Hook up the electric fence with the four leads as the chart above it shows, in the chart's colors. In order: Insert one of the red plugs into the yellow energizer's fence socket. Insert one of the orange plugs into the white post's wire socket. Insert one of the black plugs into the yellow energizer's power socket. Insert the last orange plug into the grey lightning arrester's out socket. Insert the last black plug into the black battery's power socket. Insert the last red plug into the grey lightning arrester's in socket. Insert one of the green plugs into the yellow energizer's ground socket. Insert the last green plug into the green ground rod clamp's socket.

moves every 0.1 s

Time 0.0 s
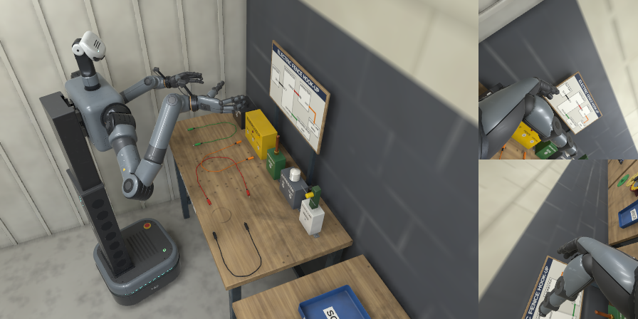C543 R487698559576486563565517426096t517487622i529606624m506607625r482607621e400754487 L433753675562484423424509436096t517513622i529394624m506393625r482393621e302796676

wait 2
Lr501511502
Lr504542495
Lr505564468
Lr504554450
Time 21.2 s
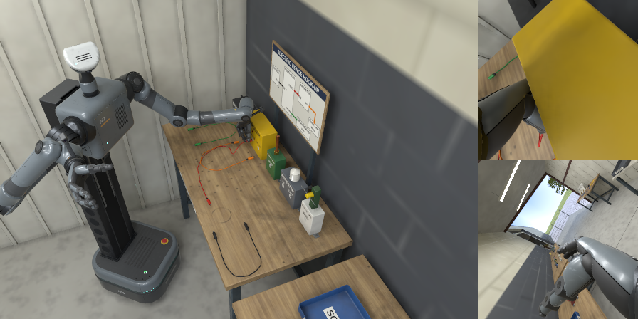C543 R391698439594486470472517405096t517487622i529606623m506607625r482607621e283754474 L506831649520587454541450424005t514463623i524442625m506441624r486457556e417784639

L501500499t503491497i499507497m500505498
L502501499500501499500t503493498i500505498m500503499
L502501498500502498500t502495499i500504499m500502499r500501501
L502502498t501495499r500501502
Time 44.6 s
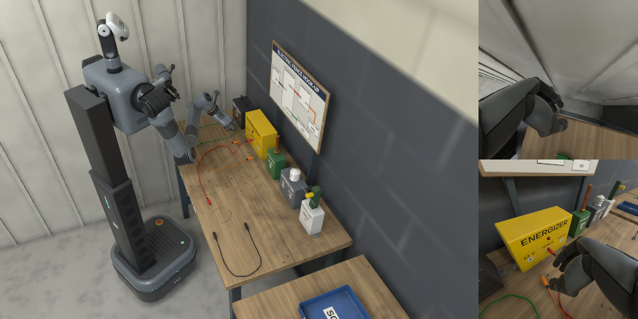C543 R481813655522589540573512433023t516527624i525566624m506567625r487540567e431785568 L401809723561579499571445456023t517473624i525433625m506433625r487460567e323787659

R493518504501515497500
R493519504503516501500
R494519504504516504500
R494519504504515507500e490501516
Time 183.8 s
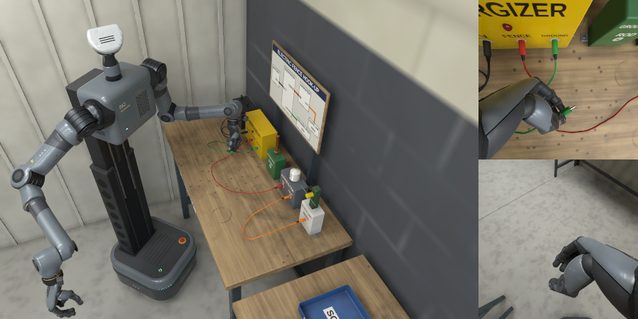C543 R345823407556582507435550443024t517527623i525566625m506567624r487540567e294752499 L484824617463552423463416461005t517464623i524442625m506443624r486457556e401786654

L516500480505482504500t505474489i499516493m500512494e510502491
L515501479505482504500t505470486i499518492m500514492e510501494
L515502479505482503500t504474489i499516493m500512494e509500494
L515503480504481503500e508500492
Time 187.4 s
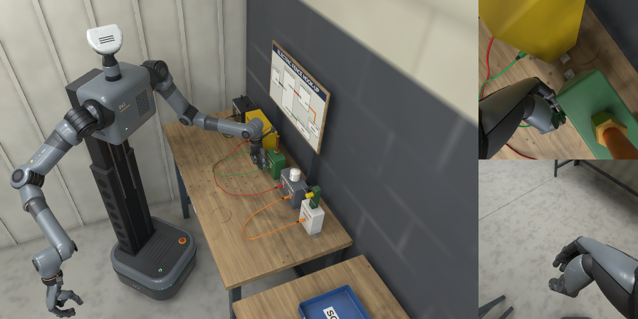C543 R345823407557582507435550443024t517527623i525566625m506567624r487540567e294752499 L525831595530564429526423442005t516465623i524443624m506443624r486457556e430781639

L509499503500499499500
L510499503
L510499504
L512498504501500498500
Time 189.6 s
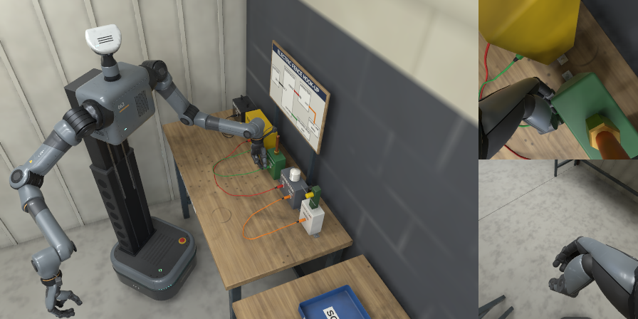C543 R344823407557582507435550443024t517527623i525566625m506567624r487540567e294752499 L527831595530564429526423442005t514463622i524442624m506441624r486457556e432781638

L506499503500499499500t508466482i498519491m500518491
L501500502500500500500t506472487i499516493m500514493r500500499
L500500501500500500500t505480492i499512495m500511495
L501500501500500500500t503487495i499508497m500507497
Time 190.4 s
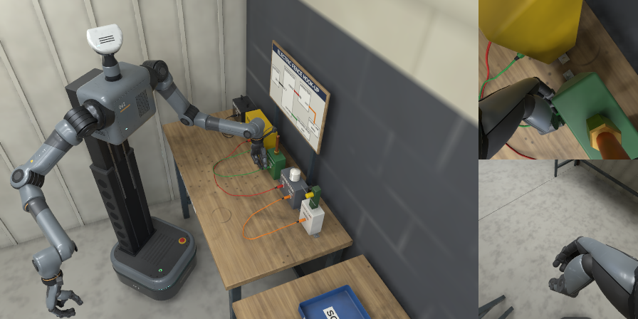C543 R345823407557582507435550443024t517527623i525566625m506567624r487540567e294752498 L526831595531564429529423443008t515466623i525441625m506441624r486457556e431781638

L503500497t501497499i500502499r500501503
L503500497499498500500r500501503
R500500500 L502500497t501498500r500501504e501500502
L501500498t500498500r500501503
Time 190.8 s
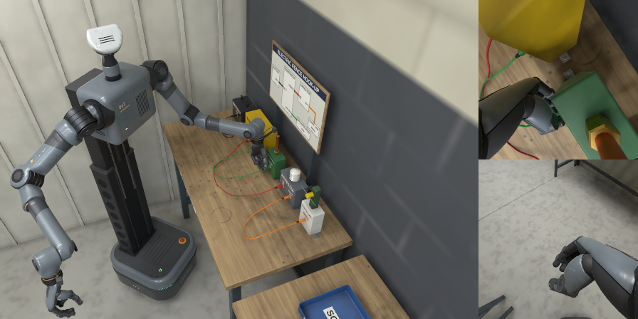C543 R345823407557582507435550443024t517527623i525566625m506567624r487540567e294752499 L526831595532564430530423444009t516466623i525440625m506440625r487458560e431781637

L500500498t500499500r500501503
Lm500501500
L499500497i500502500r500501502
hold
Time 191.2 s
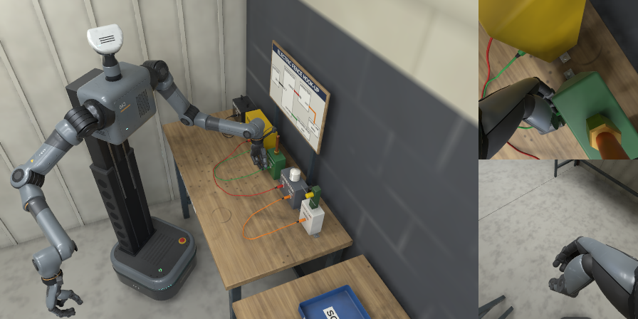C543 R345823407557582507435550443024t517527623i525566625m506567624r487540567e294752499 L526831594532563430530423444009t515466623i525440625m506440625r487459562e431781638

L499500498
R501500500 L499499500r500500501
hold
hold
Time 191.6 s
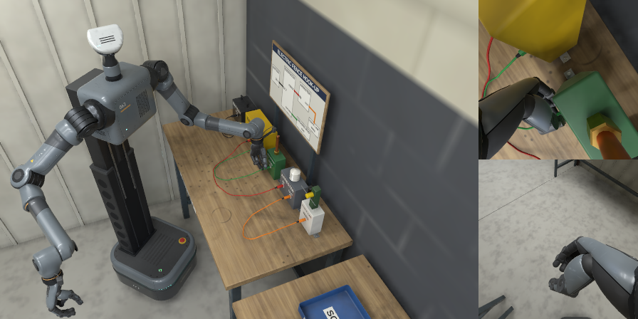C543 R345823407556582507435550443024t517527623i525566625m506567624r487540567e294752499 L526831594532563430530423444009t516466623i525440625m506440625r487460563e431781638

L499500500
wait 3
Lt501490497i500506498m500505498
L500499500t502478492i499512495m500510495r500500499
Lt504467484i499518492m500516491r500500497
Lt505466483i498519492m500516491
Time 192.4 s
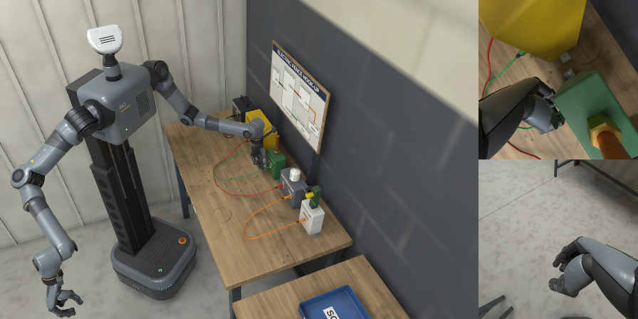C543 R345823407557582507435550443024t517527623i525566625m506567624r487540567e294752499 L526831595532563429530423444005t515463622i525441625m506442624r487459562e431781638

R500500500 L500500500r500500497
Li498520492r500500497
hold
Lr500499498
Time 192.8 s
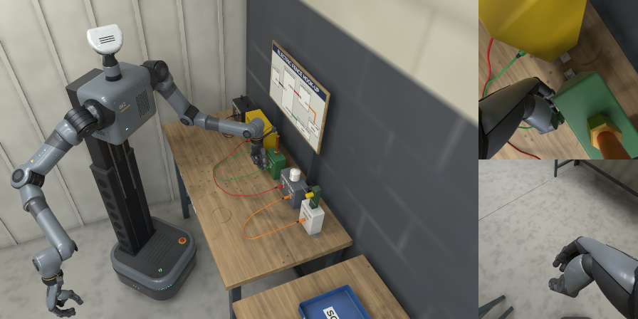C543 R345823407557582507435550443024t517527623i525566625m506567624r487540567e294752499 L526831595532563429530423444004t514462622i525441625m506442624r487459558e431781638

hold
L502500501
L505499501t506469484r500499499
L507499502501500499500t506472487i499518492m500513494
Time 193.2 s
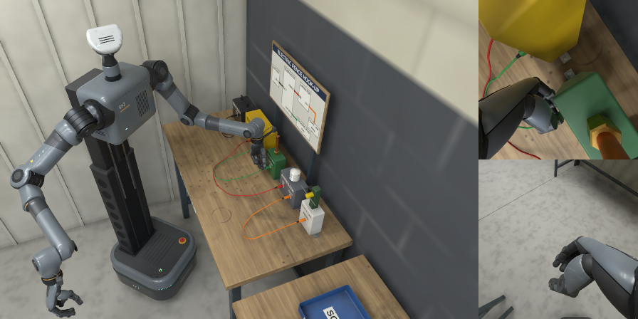C543 R345823407557582507435550443024t517527623i525566625m506567624r487540567e294752499 L526831595531564429530423444002t514461622i525441625m506443623r487458557e431781638

L509499503t505474488m500512494r500499500
L511499503t505476489i499517492r500500501
L513499504t504481492i499515494m500510495r500500502
L513499504t505484494i499512495m500508496r500501502
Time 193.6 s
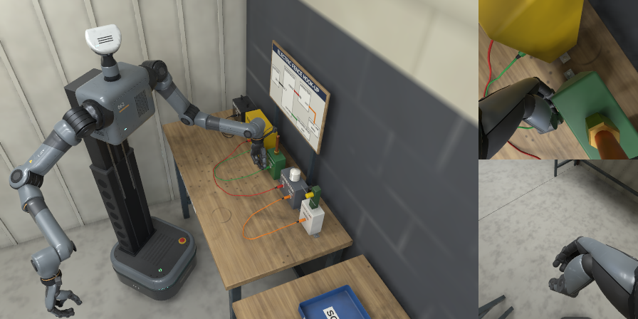C543 R344823407557582507435550443024t517527623i525566625m506567624r487540567e294752499 L526831595530564429530423443003t514461622i525441625m506443624r487458558e433780638

Lr500501502
L513499504
Lt505486495i499511496m500507497r500500501
L512499504t503491497i499507497m500505498r500500501
L507499502500499499500t501497499i500503499m500502499r500499500
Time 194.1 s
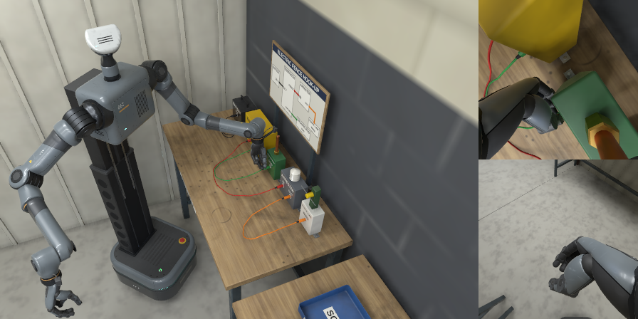C543 R344823407557582507435550443024t517527623i525566625m506567624r487540567e294752499 L526831595530564429530423443004t514462622i525440625m506443623r487459560e433780638

L501500501500500500500t500501500i500499500m500499500r500500499
L500501501499500501500i500499500m500499500r500500499
Lt500502500i500498500m500498500
L499500500500499499500t500502500i500497500m500497500
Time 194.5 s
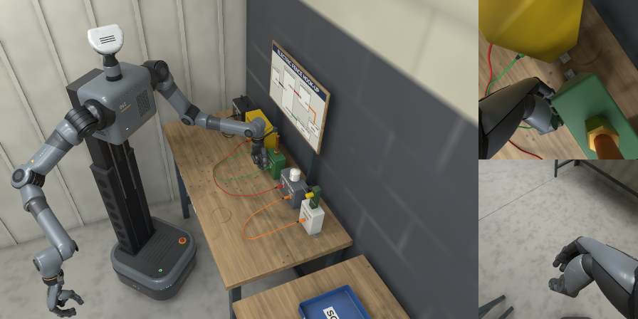C543 R345823407556582507435550443024t517527623i525566625m506567624r487540567e294752499 L526831595529564429531423444008t514464622i525439625m506441624r487458559e432781638

L499500498t500503500i500496500m500496500
R499500500 L499501497500499499500m500496500
L499502497500499499500m500499500r500500501
Lt502503501m500499501r500501504
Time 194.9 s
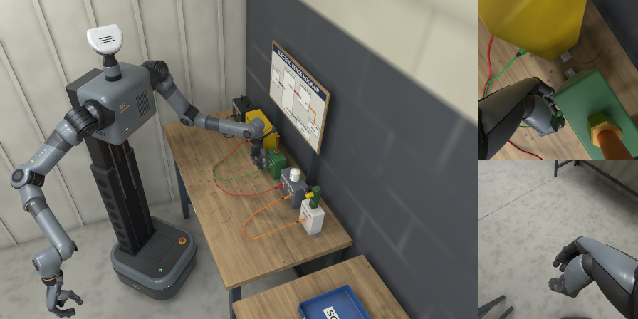C543 R345823407557582507435550443024t517527623i525566625m506567624r487540567e294752499 L526831594532563429531423444014t514467622i525435625m506437624r487458560e431781638

Lr500501505
R501500500 L500499502500499500500t502503501m500499501r500501505
Lt502502501m500499500
Lr500500502
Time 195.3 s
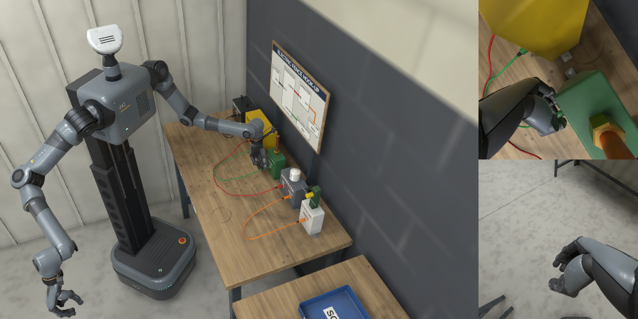C543 R345823407557582507435550443024t517527623i525566625m506567624r487540567e294752499 L525831594532563430531423445018t516470623i525435625m506436624r487460565e430781638

Lt501498500i500503500m500503500r500500502
Lt500495500i499506500m500505500
L500500500t500495500
Lt500495500i499506500m500505500
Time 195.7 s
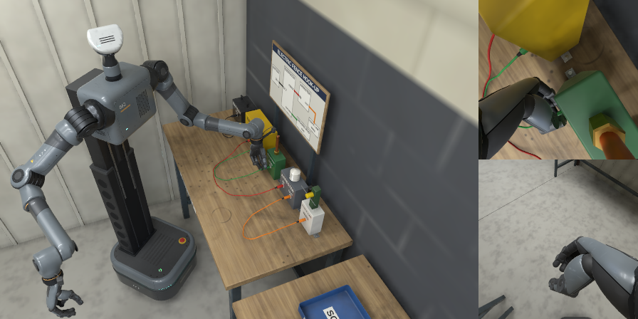C543 R345823407557582507435550443024t517527623i525566625m506567624r487540567e294752499 L525831594532563430531423445010t517467624i525440625m506440625r487460567e430781638

Lt500501500i500501500m500505500
Lt500498499i500503499m500501499
Lt501493498i500504499m500501499r500500498
Lt501488497i500505498m500502498r500500497
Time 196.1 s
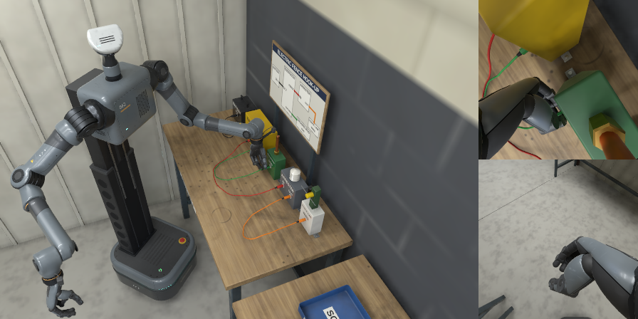C543 R345823407557582507435550443024t517527623i525566625m506567624r487540567e294752499 L525831594532563430531423445009t517467624i525441625m506441624r487460566e430781638

Lt501488496i500506498m500503498
L500500500t501489497i499507498m500505498r500500497
Lr500500497
hold
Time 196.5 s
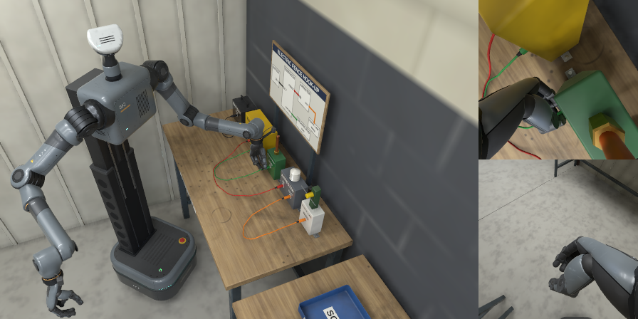C543 R345823407557582507435550443024t517527623i525566625m506567624r487540567e294752499 L526831594532563430531423445008t516466623i525441625m506442624r487460562e430781638

Lr500500497
Lt502484495i499509497m500506497r500500497
Lt504469486i499517493m500514493r500499498
Lt508455473i498525487m500521487r500499498
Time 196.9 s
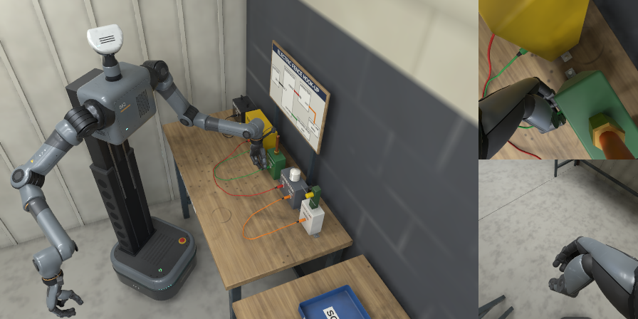C543 R345823407557582507435550443024t517527623i525566625m506567624r487540567e294752499 L526831594532563430531423445006t516464623i525441625m506442624r487459559e430781638

Lt509453470i498528486m500524486
Lt509453470m500523486r500499498
L500500500
Lt510453469m500524486
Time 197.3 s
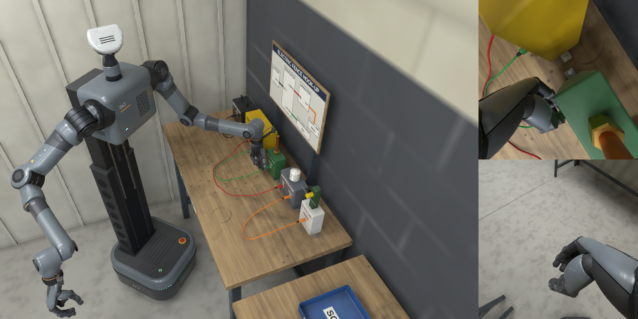C543 R345823407557582507435550443024t517527623i525566625m506567624r487540567e294752499 L526831594532563430531423445004t515463623i525442625m506443624r487458557e430781638

Li498528486r500499499
hold
hold
L500499500500500501500
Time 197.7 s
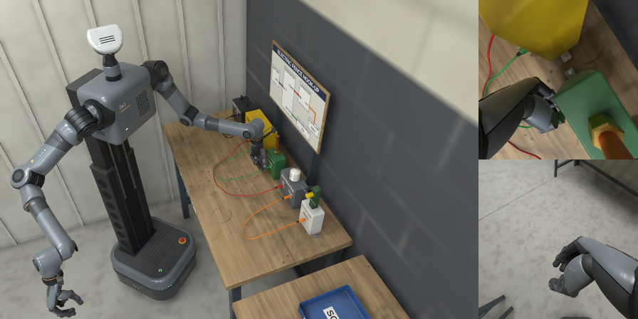C543 R345823407557582507435550443024t517527623i525566625m506567624r487540567e294752499 L526831594532563430531423445004t515463623i525441625m506443624r486457557e430781637

L500499501500500502500
L500499501499500502500
L500499501499500502500
L502499501
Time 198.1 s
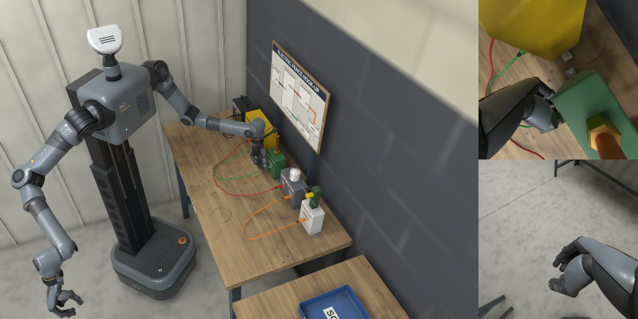C543 R345823407557582507435550443024t517527623i525566625m506567624r487540567e294752499 L526831594530564429533423445004t515463623i525441625m506443624r486457557e432781637

L504499502500500500500
L506498503
L508498503
L510498504501499498500
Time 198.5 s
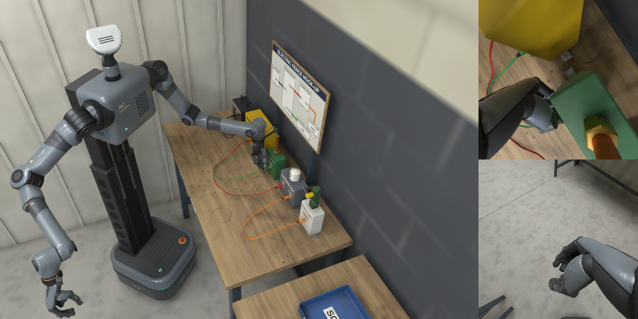C543 R344823407557582507435550443024t517527623i525566625m506567624r487540567e294752499 L526831594529564429534424445004t514463622i525441625m506443624r486457557e433780637

L511498505
L511498504
hold
hold
L513498505
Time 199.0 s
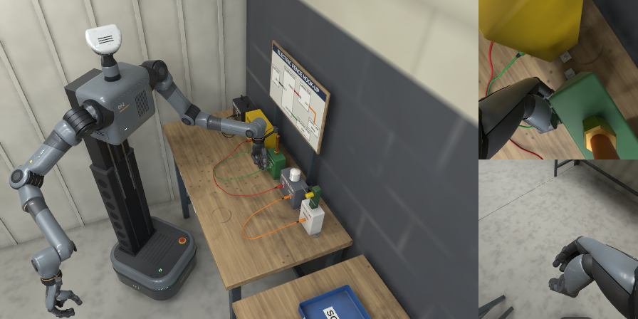C543 R344823407557582507435550443024t517527623i525566625m506567624r487540567e294752499 L526831594529564429534424445004t513462622i525441625m506442624r486457557e434780637

L516497505500500497500
hold
R503499501 L515497505
hold
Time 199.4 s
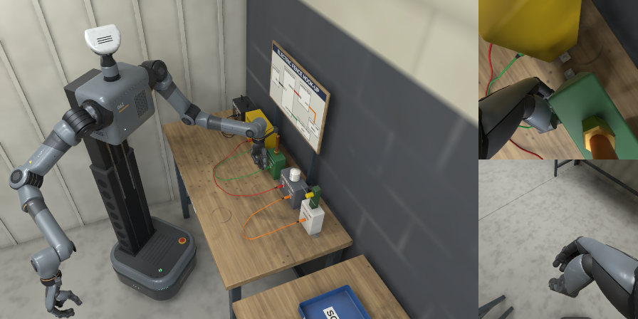C543 R344823407557582507435550443024t517527623i525566625m506567624r487540567e294752499 L527831594529564429533424445004t512462622i525441625m506442625r486457557e434779637

hold
L518497506
L520497507
L521497507501498496500
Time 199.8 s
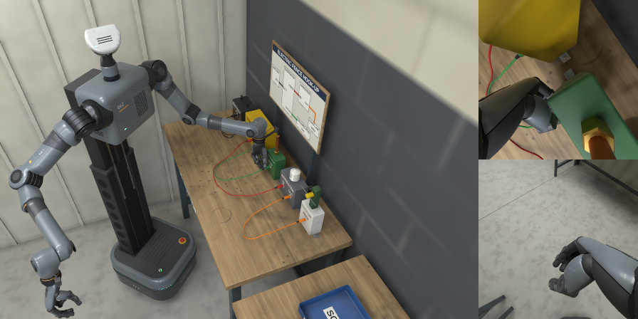C543 R344823407557582507435550443024t517527623i525566625m506567624r487540567e294752499 L527831595528564429533424445003t512461622i525441625m506441625r486457557e435779637

hold
hold
hold
L515497505499499498500
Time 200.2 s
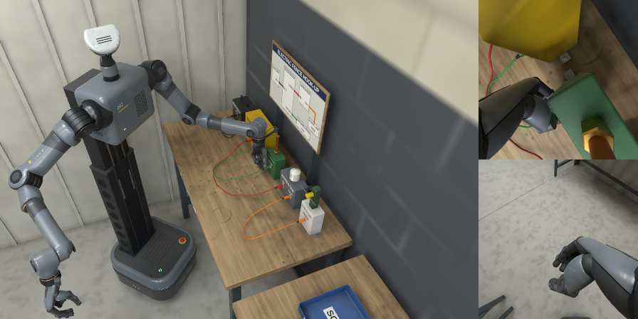C543 R343823407557582507435550443024t517527623i525566625m506567624r487540567e294752499 L527831595529564429534424444003t511461622i525441625m506441625r486457557e435779636

L511497503499498500500
L508497502499498501500
L506500499499498501500t513463475i498529485m500527483
L508500500
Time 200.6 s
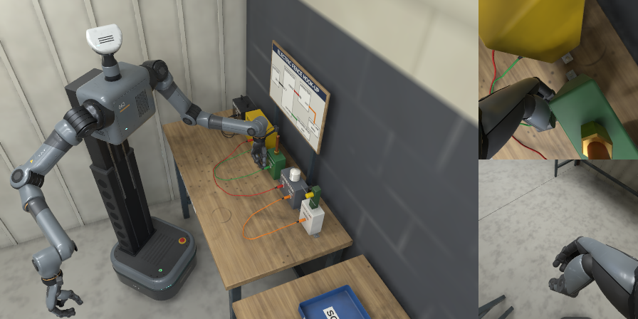C543 R345823407557582507435550442024t517527623i525566625m506567624r487540567e294752498 L527830595528564429538424447000t511454619i524443625m506441626r486457557e435779636

R501500500 L511499500
R500500500 L514499500
L516499501500500497500
L519499502
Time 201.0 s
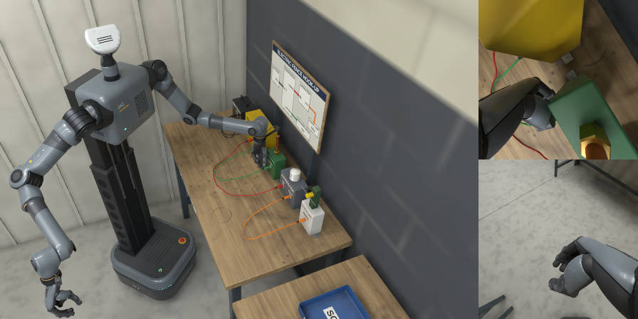C543 R344823407557582507435550443024t517527623i525566625m506567624r487540567e294752499 L527830596528564429538424447000t510454619i524443625m506441626r486457557e436779636

L520499502
L520499501
Lt512475483i499517491m500525485
Lt511479487i499514493m500523487
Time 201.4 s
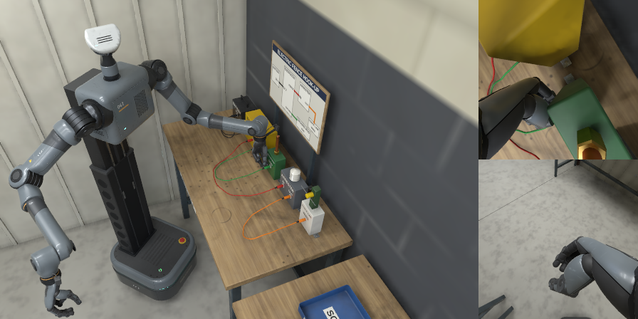C543 R344823407557582507435550442024t517527623i525566625m506567624r487540567e294752499 L528830597532565431537424446000t510446616i524451622m506441626r486457557e436779636

L515499496498502500500t510483490i499512494m500521488r500500501
Lt510487493i499510495m500518490r500501501
Lt509490495i499508496m500516491r500501502
L504504500500500501500t508494498i500505498m500514493r500501502
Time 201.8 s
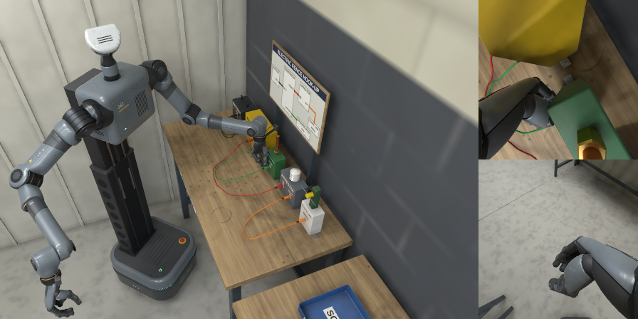C543 R344823407557582507435550443024t517527623i525566625m506567624r487540567e294752499 L529830597533565431536424446000t511447617i524451622m506441626r487458558e435779636

Lt507498500i500503499m500511495r500501502
Lt506502501i500501500m500509496r500501502
R502500500 Lt506506502i500497502m500506498r500501503
R502500500 L505500499t505508502i500496502m500505498
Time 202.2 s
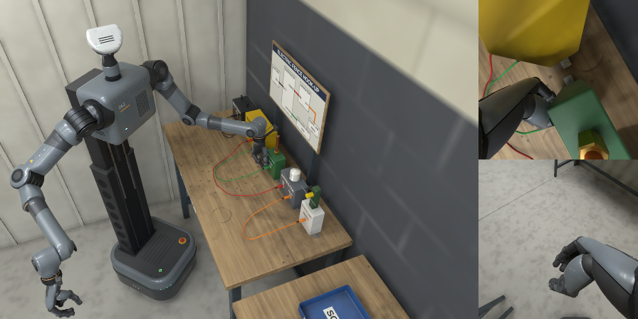C543 R344823407557582507435550443024t517527623i525566625m506567624r487540567e294752499 L529831598534565432536424446000t512450618i524453622m506442626r487459560e434780637

Lt505506503r500500503
L506500498
L507498495498503503500m500505498
L508497493497504504500
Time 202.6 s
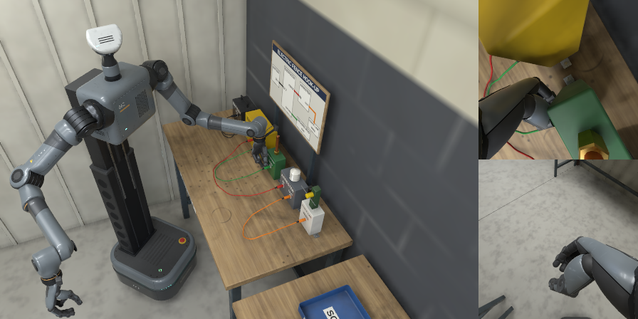C543 R344823407557582507435550443024t517527623i525566625m506567624r487540567e294752499 L529831598533565432536424446000t512450618i524452622m506442626r487459563e434780637

L510497491497505503500
L510497491498505503500m500506497
R502501499 L508497490498504503500
L506498490r500500501
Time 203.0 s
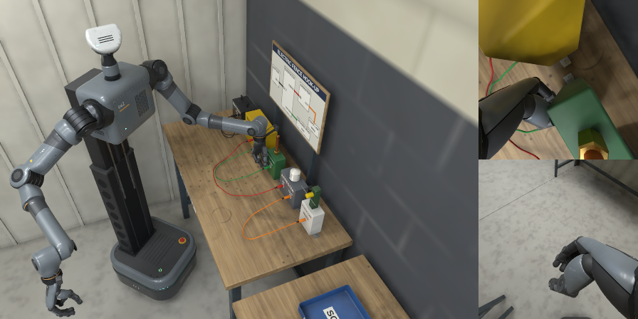C543 R344822408557582507435550442024t517527623i525566625m506567624r487540567e294752499 L528831597531564430536423447000t513449618i524451623m506442626r487459563e435779637

L504498489499503504500
L502499489
R500501498 L500499488
R500502498 L499499487499504503500
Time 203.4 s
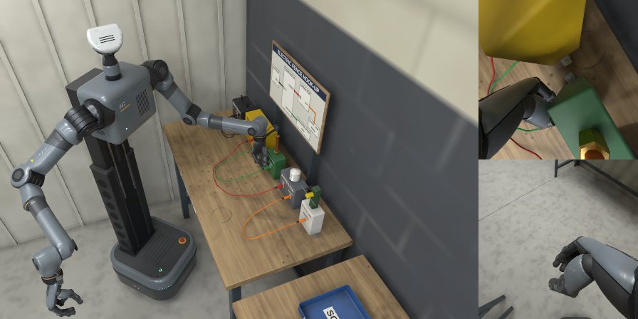C543 R345822408557582507435550442024t517527623i525566625m506567624r487540567e294752499 L528830597530564429537424447000t513449618i524450623m506442626r487459564e434779636

hold
R502502498 L501499489499502502500
hold
hold
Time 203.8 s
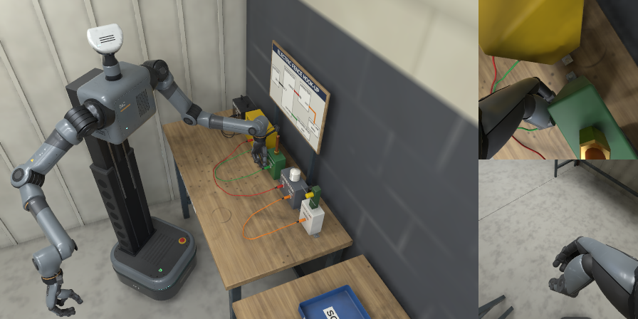C543 R345822408557582507435550442024t517527623i525566625m506567624r487540567e294752499 L527830597528564429538425447000t513449618i524450623m506442626r487459564e435779636

hold
hold
hold
L498496492
L492493494t504509504i500496501m500503498
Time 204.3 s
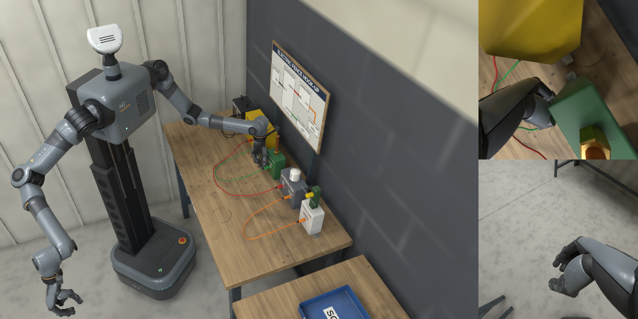C543 R345822408557582507435550443024t517527623i525566625m506567624r487540567e294752499 L526830596527564428538425447000t513450618i524450623m506442626r487459564e435779636

L484492494499502499500t503516504i501490501m500497498r500501501
R500501499 L477492495500502498500t503521505i501486501m500492499r500501502
R500500500 L473493498501501497500t502518503i501488501m500491500r500501502
R501499501 L473494499r500500502
